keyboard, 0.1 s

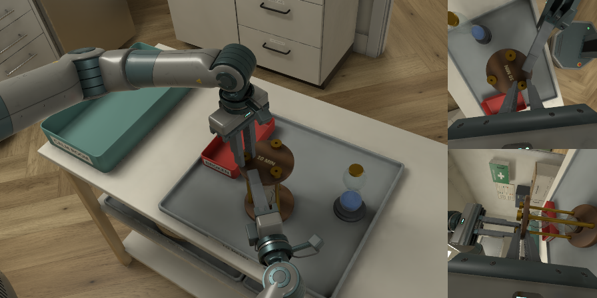R -29 832 620, -18 0 98, 0 100 0, 10. L -45 809 667, 0 100 0, -72 0 -69, 23. Base. Camera 1015, -9 76 65, 99 11 0

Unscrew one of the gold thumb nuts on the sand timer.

R> x10 L> z12
